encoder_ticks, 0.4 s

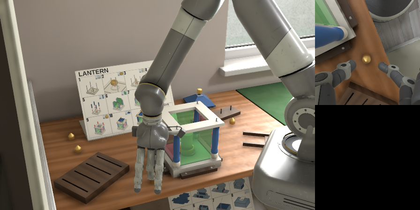R joints 7 32 10 122 -20 32 -105, 506 17 58, -1 0 -100, -33 94 0, 51, tips 0 -39 176, 30 123 159, 0 36 178, -30 124 157. Torso joints 776. Base. Camera 22 922 793, 41 -80 -44, -89 -45 -1
2129,2415,2166,3434,1821,2407,852,51,0,-39,176,30,123,159,0,36,178,-30,124,157,776,0,0,2048

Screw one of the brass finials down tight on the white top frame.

2129,2418,2165,3434,1821,2401,855,49,0,-35,176,30,125,157,0,33,178,-30,125,157,776,0,0,2048
